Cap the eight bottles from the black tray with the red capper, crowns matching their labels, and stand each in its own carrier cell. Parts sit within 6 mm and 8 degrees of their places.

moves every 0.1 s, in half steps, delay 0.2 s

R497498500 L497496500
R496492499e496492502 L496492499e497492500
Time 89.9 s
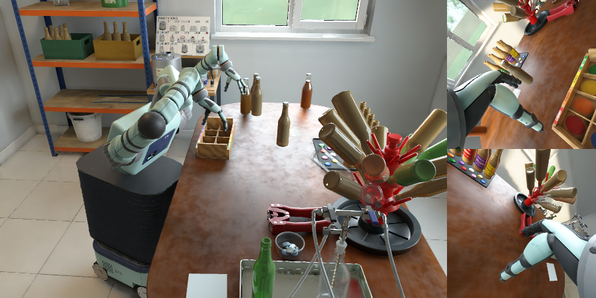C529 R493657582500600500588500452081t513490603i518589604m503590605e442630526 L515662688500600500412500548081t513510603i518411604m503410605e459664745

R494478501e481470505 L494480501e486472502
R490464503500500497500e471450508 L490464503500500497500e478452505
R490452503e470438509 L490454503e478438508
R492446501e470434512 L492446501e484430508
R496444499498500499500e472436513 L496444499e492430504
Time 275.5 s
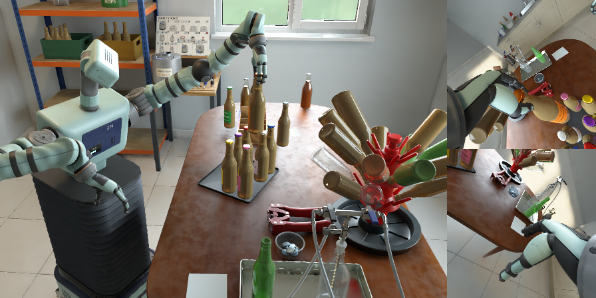C529 R419669470500600500597500475081t513490603i518589604m503590605e326631451 L533607570500600500472500596020t513478605i519446605m505445606e480611615

B497496500
B490486499
B482474498
B476466498
B474464498
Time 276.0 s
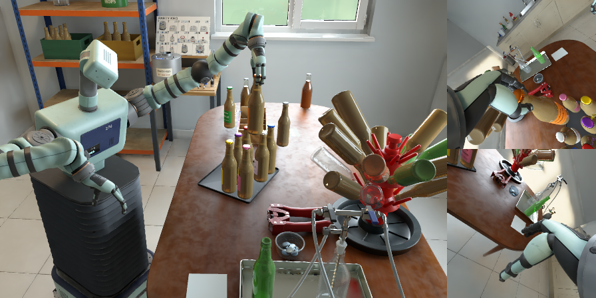C529 R416669469499600500597500475081t513490603i518589604m503590605e323631450 L530608569499600500472500596019t512477604i519446605m505445606e477612614

B478470498
B488483498
hold
hold
hold
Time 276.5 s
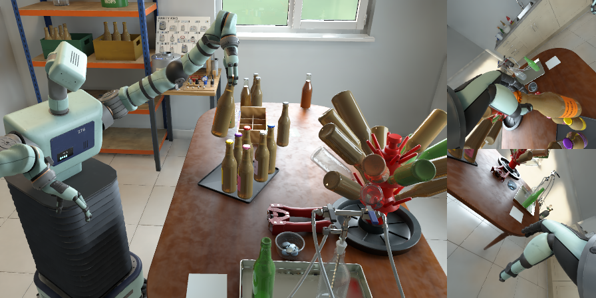C529 R394669461501600500597499474081t513490603i518589604m503590605e304631444 L508605559501600500473500596019t511477604i519446605m505445606e459611606

hold
Lt503479493i499509497
hold
L493496499
hold
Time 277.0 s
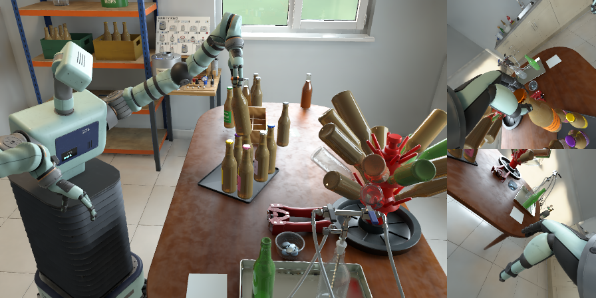C529 R397669462500600500597500474081t513490603i518589604m503590605e304630444 L511606561500600500473500596019t511477604i519448605m505445605e459611607

hold
hold
L492494507
L490494510500498500500
L492498517500494500500
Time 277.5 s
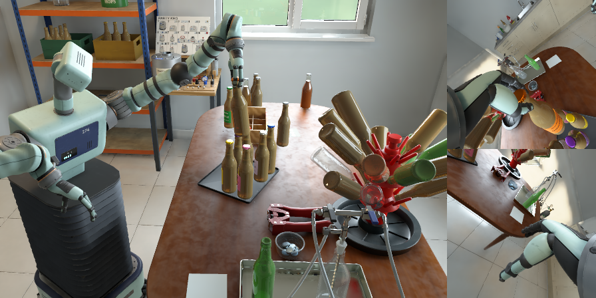C529 R398669462500600500597500474081t513490603i518589604m503590605e304631444 L512607561500600500473500596018t513477604i520447605m505446605e459612606

L491500524500490500500
L494504536500488500500
L494508549500484500500
L492508562500478500500
L489504573499476502500
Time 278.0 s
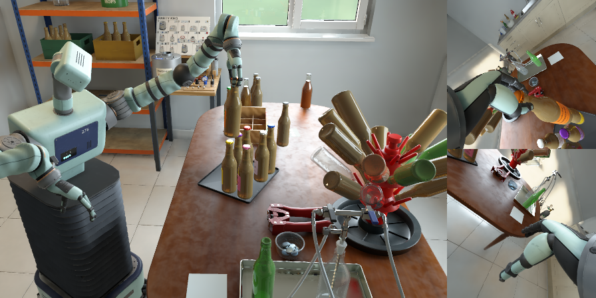C529 R397669462500600500597500474081t513490603i518589604m503590605e304631444 L511608567500600500465500594018t513477604i520448605m505446605e461615614

L488498580499472502500
L490496587502470501500
L491496592502468501500
L491498595500466500500
L490514597500464500500t500480493m500512495
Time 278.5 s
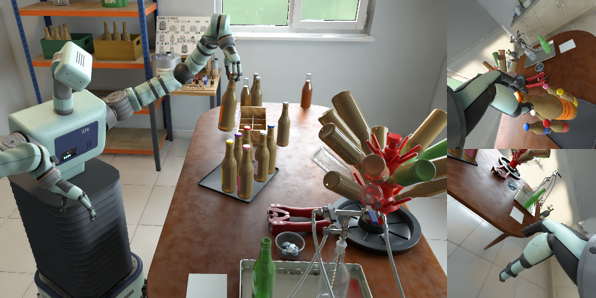C529 R397669462500600500597500474081t513490603i518589604m503590605e304631444 L510611589500600500442500581018t513477604i520448605m505445606e459621634

L489532598502464501500
L489540598502466501500
L490542597500466500500
L490542597500466500500
L490540597500466500500
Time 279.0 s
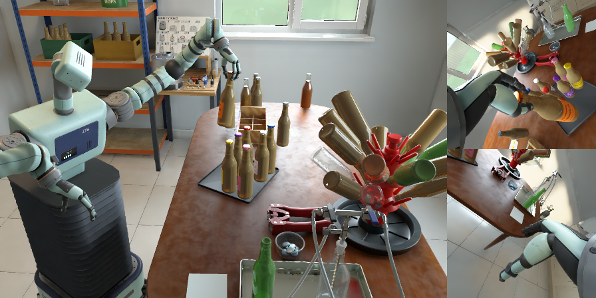C529 R397669462500600500597500474081t513490603i518589604m503590605e304631444 L508619616500600500418500557018t513477604i520448605m505445606e446623658

L489536595500466500500
L489532595500464500500
L489522595500464500500
L490508597500466500500
L490490597502466501500
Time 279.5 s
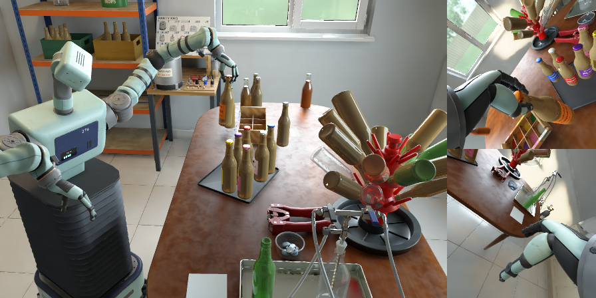C529 R397669462500600500597500474081t513490603i518589604m503590605e304631444 L507632642500600500404500527018t512477604i520448605m505445606e422617672

L489474595503464500500e489496501
L490458594503464500500
L490446594500466500500
L491444589500466500500
L490444587503468500500
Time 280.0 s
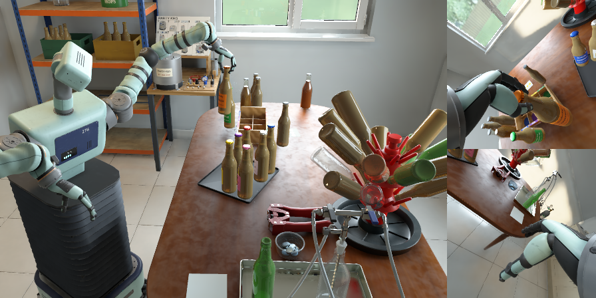C529 R397669462500600500597500474081t513490603i518589604m503590605e304631444 L505628669500600500400500494018t512477604i520448605m505445606e415615674

L491448579503470500500
L491454572503474500500
L493462561503478500500
L493472548500480500500
L493496535500486500500
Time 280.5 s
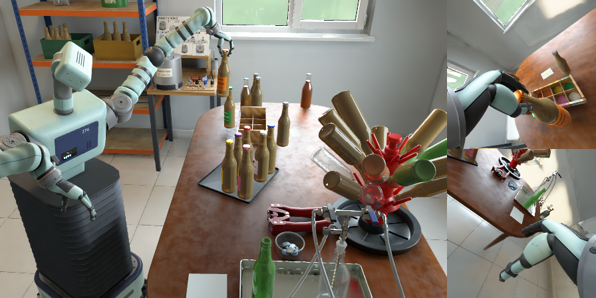C529 R397669462500600500597500474081t513490603i518589604m503590605e304631444 L504615692500600500406500467018t512477604i520448605m505445606e422613669

L494520523500490500500
L495538516501494498500
L495558509503496500500
L493568502
L493568499499500502500
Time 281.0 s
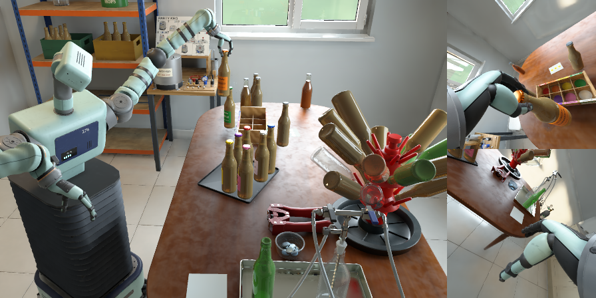C529 R397669462500600500597500474081t513490603i518589604m503590605e304631444 L504621700501600501410501457017t512477604i520449605m505445606e424614669

L494566498
L496566499
L496566499
L496564499
L496562499
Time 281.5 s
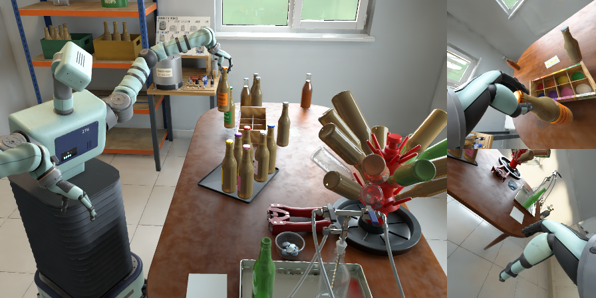C529 R397669462500600500597500474081t513490603i518589604m503590605e304631444 L503642701500600500410500457017t512477604i520449605m505445606e413617675

L496562499
L496562499
L496562499t500480493i499506498m500513494
L496552499
L496540499
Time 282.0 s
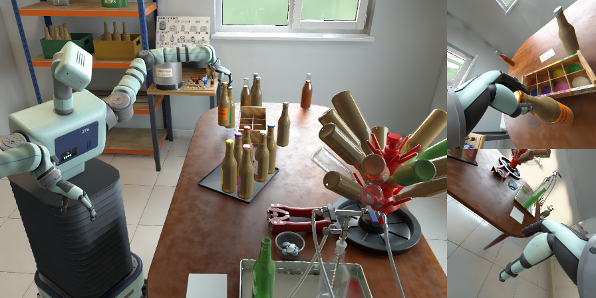C529 R397669462500600500597500474081t513490603i518589604m503590605e304631444 L503662701500600500410500457017t512477604i520449605m505445606e409619677

L496524499
L496514499t501485496i499505499m500510496
L497504498500498500500t500495499i500502500m500504499
Lt500501500i500499500m500499500
L499502502t500501500i500498500
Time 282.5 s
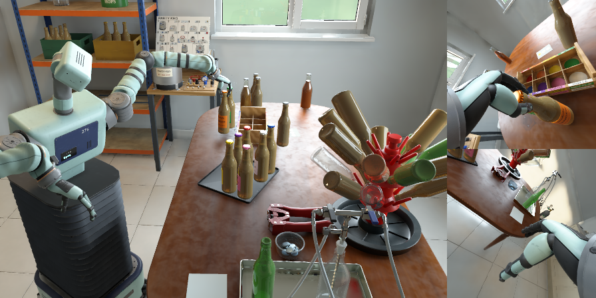C529 R397669462500600500597500474081t513490603i518589604m503590605e304631444 L503671700500600500410500456018t512477604i520449605m505445606e409620678

L497500500t500501500i500497500m500498500
Lt500501500i500497500m500498500
Lt500505500i500493500m500494500
Lt500511499i500488500m500489499
Lt501513499i500488500m500490499
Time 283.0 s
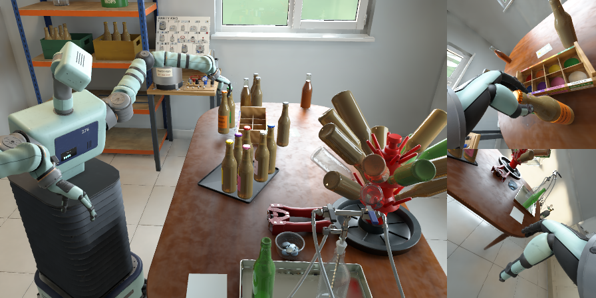C529 R397669462500600500597500474081t513490603i518589604m503590605e304631444 L503672700500600500410500456024t512480605i520445605m505442606e409620678

Lt501508500
Lt501502500
L498494499t500498500
L497494498t500498500
hold
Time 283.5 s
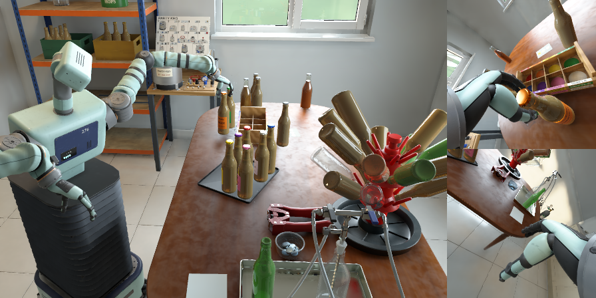C529 R397669462500600500597500474081t513490603i518589604m503590605e304631444 L503672700500600500410500456048t513492604i520432605m505431605e409620678

hold
hold
L497480500
L497460498500502500500
L497442488e497498500
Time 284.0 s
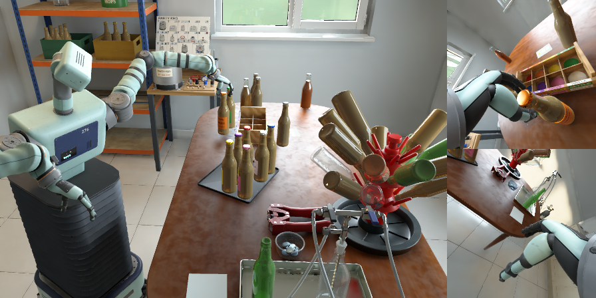C529 R397669462500600500597500474081t513490603i518589604m503590605e304631444 L503671700500600500410500456046t513490604i520432605m505431605e409619678

L498434470500504500500
L500442439498508499500
L502456410498512499500
L502466397500512500500
L502474394500512500500
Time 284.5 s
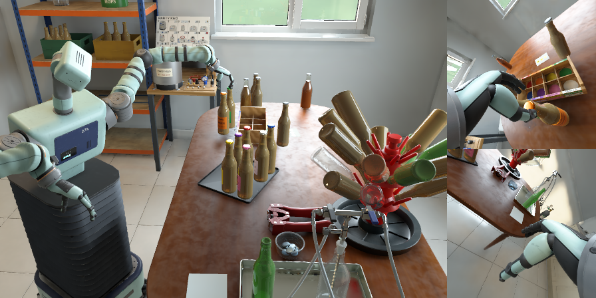C529 R397669462500600500597500474081t513490603i518589604m503590605e304631444 L503657690500600500408500460046t513490604i520432605m505431605e408617677

L500480393500512500500
L500484393498512499500e518496494
L500486393497512500500e525502494
L500490393497512500500e535500492
L502494394500512500500e540502488
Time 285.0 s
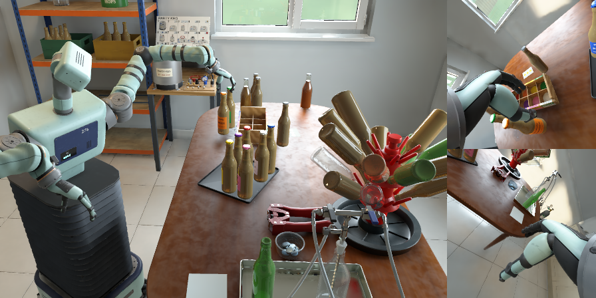C529 R397669462500600500597500474081t513490603i518589604m503590605e304631444 L504651661500600501404501471046t513490604i520432605m505431605e409614675

L502494394500512500500
L501496392497512500500
L501498392497512500500
L502502394498512499500
L502504394498512499500
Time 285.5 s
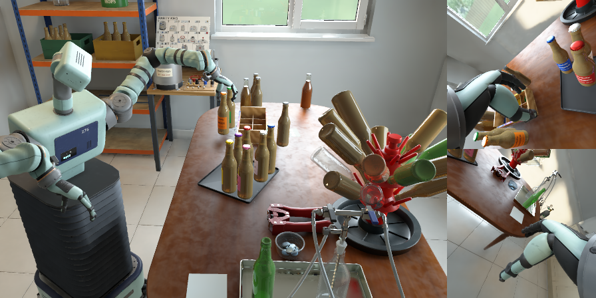C529 R397669462500600500597500474081t513490603i518589604m503590605e304631444 L504650631500600500402500481046t513490604i520432605m505431605e420614672

L502504394500512500500
L502506394500512500500
L502510394497512500500e586552446
L499510395497512500500e578550439
L499510395498512499500e574548429
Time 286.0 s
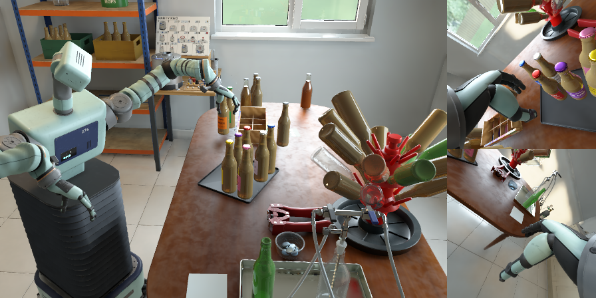C529 R397669462500600500597500474081t513490603i518589604m503590605e304631444 L505653601500600500400500492046t513490604i520432605m505431605e441625663

L500512396500512500500e566540420
L501510399500512500500
L501508409498510499500
L500504432498508499500
L499500456498506499500
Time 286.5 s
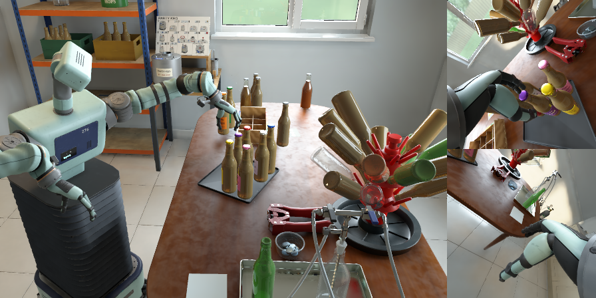C529 R397669462500600500597500474081t513490603i518589604m503590605e304631444 L506656572499600500400499504046t513490604i520432605m505431605e459636643

L498496480
hold
hold
hold
hold
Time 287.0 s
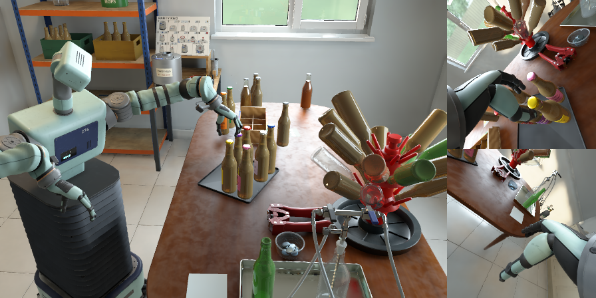C529 R397669462500600500597500474081t513490603i518589604m503590605e304631444 L506657564500600499400500507046t513490604i520432605m505431605e463638634

L497498500
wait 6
L498498503
hold
L499496502
L499496502
hold
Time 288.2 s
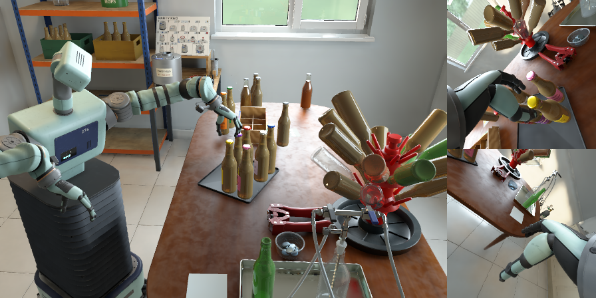C529 R397669462500600500597500474081t513490603i518589604m503590605e304631444 L506657564500600499400500507046t513490604i520432605m505431605e463638635

L499500502
L503512502
L506526505
L506540505
L505550504t500497500i500503500m500502500
L500546503t500494500i500505500m500505500
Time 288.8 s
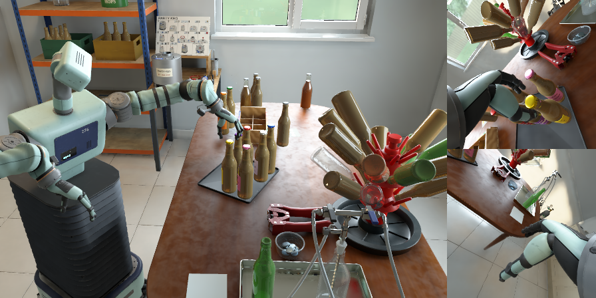C529 R397669462500600500597500474081t513490603i518589604m503590605e304631444 L507662565500600499400500507046t513490604i520432605m505431605e463639635

L496534502
L497518500t500496500i500505500m500505500
Lt500496500i500504500m500504500
Li500504500m500504500
Lt500497500i500504500m500504500
